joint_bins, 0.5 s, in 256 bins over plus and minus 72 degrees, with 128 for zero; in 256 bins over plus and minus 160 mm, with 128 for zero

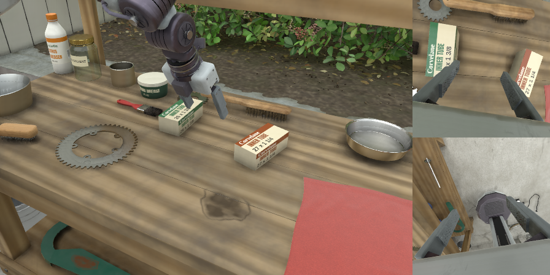R joints 141 -15 -141 83 -25 55 -161, 505 75 973, 0 0 -100, 0 -100 0, 104. L joints -29 127 6 79 -67 8 1, 451 685 949, 9 46 -88, 99 -14 2, 89. Torso joints 589. Camera 770 68 1310, -39 75 -54, 89 46 1

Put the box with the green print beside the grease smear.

128 128 128 128 128 128 128 255 154 119 104 131 124 135 122 219 129
